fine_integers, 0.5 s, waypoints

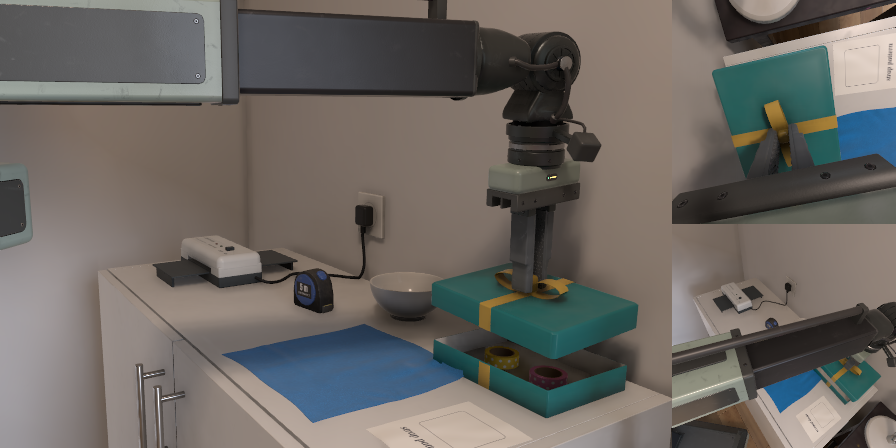R 696 403 130, 1 8 -100, -69 -73 -7, 16. Camera 638 -398 330, -22 96 -17, 97 23 0
69586,40275,12964,-28451,11285,318,1550

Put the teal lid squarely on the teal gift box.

69624,40256,7934,-28452,11286,319,1217
